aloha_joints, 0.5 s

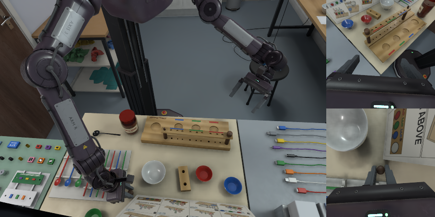R joints 24 70 -87 57 -14 23 50, 318 -557 17, 25 19 -95, 61 -79 0, 21. L joints 41 -15 38 31 -47 -88 -78, 542 -8 157, -24 -66 -71, -94 34 0, 110. Torso joints 945. Base. Camera 623 -640 831, -41 49 -77, 82 57 -9
[0.708, -0.266, 0.664, 0.547, -0.818, -1.530, -1.365, 1.00, 0.427, 1.214, -1.518, 0.999, -0.238, 0.398, 0.867, 0.19, 0.945, 0.000, 0.000, 0.000]

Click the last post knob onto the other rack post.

[0.707, -0.267, 0.665, 0.550, -0.820, -1.531, -1.364, 1.00, 0.435, 1.272, -1.509, 1.082, -0.254, 0.374, 0.870, 0.00, 0.945, 0.000, 0.000, 0.000]
